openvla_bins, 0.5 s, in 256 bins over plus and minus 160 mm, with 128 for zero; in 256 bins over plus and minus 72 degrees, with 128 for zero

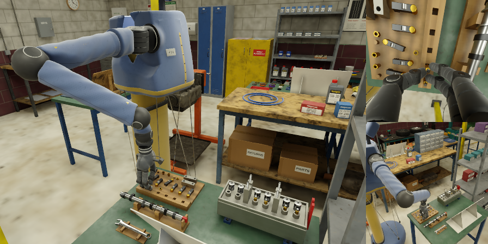R -162 291 1111, 3 91 41, -41 38 -83, 0, tips 0 -12 176, 15 14 179, -15 7 176. Camera 763, -2 -91 -41

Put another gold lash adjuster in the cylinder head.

181 89 89 128 127 128 0 128 128 128 128 128 128 128 128 128
